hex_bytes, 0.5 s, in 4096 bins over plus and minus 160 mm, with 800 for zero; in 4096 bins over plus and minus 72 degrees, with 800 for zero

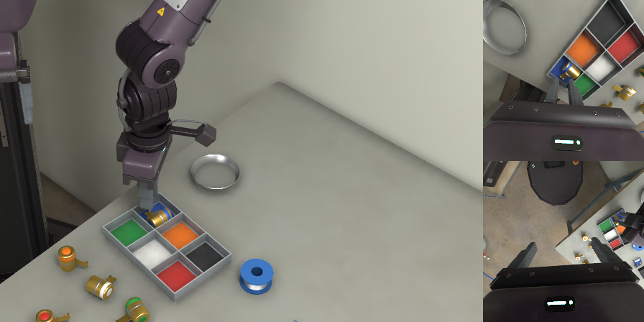R -305 737 837, 0 100 0, 98 0 21, 110. L -84 926 883, 0 100 0, -19 0 -98, 18. Camera 976, 5 69 72, 100 -7 0

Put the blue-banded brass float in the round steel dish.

8008008008008008000008087F87FC7F87FCBD1D5D
